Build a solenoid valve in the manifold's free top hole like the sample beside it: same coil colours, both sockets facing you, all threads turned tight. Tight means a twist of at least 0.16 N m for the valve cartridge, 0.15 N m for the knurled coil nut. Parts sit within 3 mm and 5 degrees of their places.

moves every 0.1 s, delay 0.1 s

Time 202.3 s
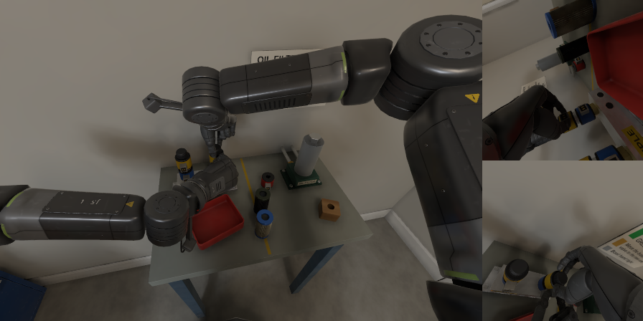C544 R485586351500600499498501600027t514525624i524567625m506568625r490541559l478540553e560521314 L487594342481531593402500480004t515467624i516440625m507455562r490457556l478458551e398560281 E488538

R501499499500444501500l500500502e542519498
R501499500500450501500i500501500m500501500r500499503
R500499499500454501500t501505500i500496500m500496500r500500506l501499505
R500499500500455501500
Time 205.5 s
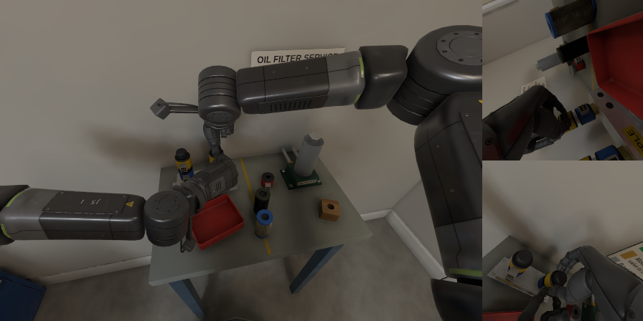C544 R485586350500600499474501597028t514525624i524567625m506568625r490542556l478541551e566524315 L487594342481531593402500480004t515467624i516440625m507455562r490457556l478458551e398560281 E488538

R501499499500450501500t501501500i500501500r500499508l500498506
R500499500500454501500t501505500i500496500m501496500r500499507l501498507e522521500
R500500500500455501500i500496500m501496500
R500499500500473501500t500502500i500496500
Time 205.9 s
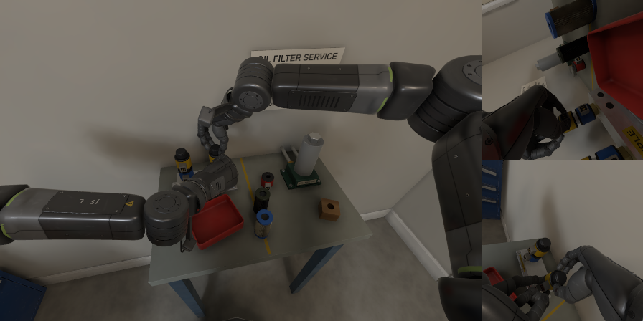C544 R485585350501600499420501560025t515526624i524566625m506566625r490540565l479539558e579531314 L487594342481531593402500480004t515467624i516440625m507455562r490457556l478458551e397560281 E488538

R500499500500505501500t500502499i499501500m500501500
R500499499500532500500t500510497i499498499m500498499r500500499l500500499
R500499499500544499500t501515496i499495498m499496498r500500497l500500497
R499499499500547500500t502517496i499493498m499494498l501500497
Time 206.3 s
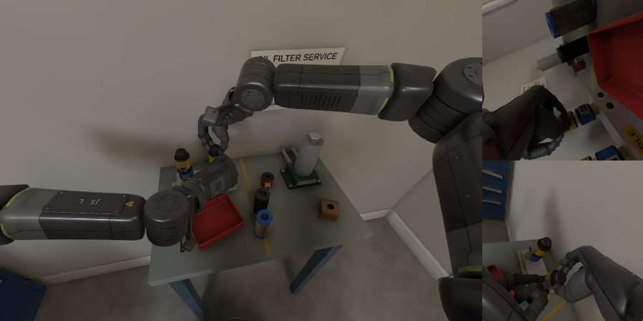C544 R485586350500600499426501567022t514528624i523565625m506565624r490540565l479539559e580532314 L487594342480531593402500479004t516467624i516440625m507455562r490457556l478458551e397560281 E488538

R499498499500553499500t503517495i499492498m499493498r500500497
R499498500500558499500t503518495i499492498r500500497l501501498
R499498500501561499500t504519494i499490497m500492497l500500498e446486503
R499498500501562499500r500500497l500500498
